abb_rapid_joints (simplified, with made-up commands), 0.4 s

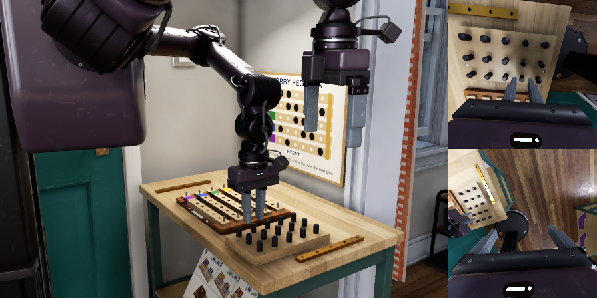R joints -41 134 58 123 -77 30 161, 399 -194 1131, 0 0 -100, 0 -100 0, 110. L joints 86 28 -111 110 -70 -11 -86, 382 85 882, 0 0 -100, -97 -24 0, 23. Torso joints 789. Base. Camera 69 -727 1252, 28 93 -24, 96 -29 -1
T_ROB_R: MoveAbsJ [-41.1,134.1,58.4,123.1,-77.3,30.0,161.2], v10, fine, tool0;
T_ROB_R: g_MoveTo 110.0;
T_ROB_L: MoveAbsJ [86.4,28.3,-110.5,109.6,-69.8,-10.6,-85.8], v10, fine, tool0;
T_ROB_L: g_MoveTo 23.3;
Set_torso [789.5];
Set_base [0.0,0.0,0.0];

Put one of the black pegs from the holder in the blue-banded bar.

T_ROB_L: MoveAbsJ [84.8,27.9,-111.5,107.9,-68.4,-11.8,-86.8], v40, fine, tool0;
